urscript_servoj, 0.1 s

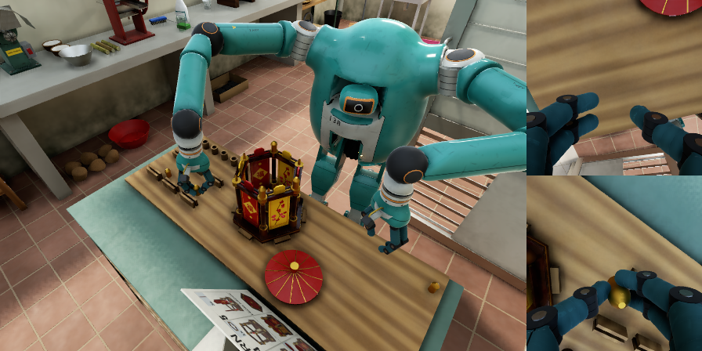R joints 102 60 -104 77 -75 69 -84, 563 -303 138, 3 -6 -100, 46 -89 7, 6, tips 0 -11 144, 12 9 144, -12 16 147. L joints 91 62 -78 100 -87 84 -61, 480 208 165, 1 4 -100, -48 -88 -4, 29, tips 0 24 145, 12 -22 147, -12 -22 147. Torso joints 476. Base. Camera 960 189 776, -60 -39 -70, -52 85 -2
servoj([1.7787, 1.0549, -1.8085, 1.3376, -1.3091, 1.2101, -1.4725]) # right
rq_move(242) # right
set_thumb([0.000, -0.011, 0.144]) # right
set_index([0.012, 0.009, 0.144]) # right
set_middle([-0.012, 0.016, 0.147]) # right
servoj([1.5949, 1.0866, -1.3657, 1.7522, -1.5240, 1.4651, -1.0680]) # left
rq_move(197) # left
set_thumb([0.000, 0.024, 0.145]) # left
set_index([0.012, -0.022, 0.147]) # left
set_middle([-0.012, -0.022, 0.147]) # left
set_torso([0.476])
set_base([0.000, 0.000, 0.0000])

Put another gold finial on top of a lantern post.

servoj([1.8746, 1.0709, -1.7957, 1.4082, -1.2857, 1.2851, -1.4507]) # right
rq_move(255) # right
set_thumb([0.000, -0.008, 0.143]) # right
set_index([0.012, 0.010, 0.145]) # right
set_middle([-0.012, 0.008, 0.144]) # right
servoj([1.5490, 1.1937, -1.4024, 1.7923, -1.5395, 1.4048, -1.0712]) # left
rq_move(196) # left
set_thumb([0.000, 0.023, 0.146]) # left
set_index([0.012, -0.023, 0.147]) # left
set_torso([0.475])
